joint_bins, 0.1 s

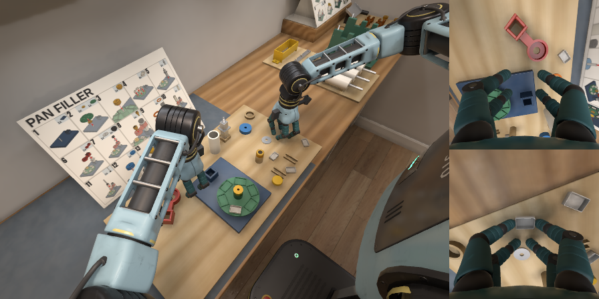R joints 70 59 -96 109 -108 72 73, 419 -241 24, 0 0 -100, -94 33 0, 29, tips 19 -21 131, 19 25 131, -19 10 131, -19 -14 131. L joints 63 34 -73 99 -117 95 52, 481 124 96, 8 5 -100, 99 -15 7, 40, tips 18 28 131, 19 -28 131, -19 -28 131, -19 28 131. Torso joints 718. Base. Camera 204 262 608, 43 -43 -79, -74 -67 -3

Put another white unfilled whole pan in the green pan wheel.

128 128 128 128 128 128 128 67 128 128 128 128 128 128 128 127 128 128 129 128 127 124 132 119 125 128 156 94 128 128 128 128 128 128 128 128 128 128 128 128 128 128 128 128
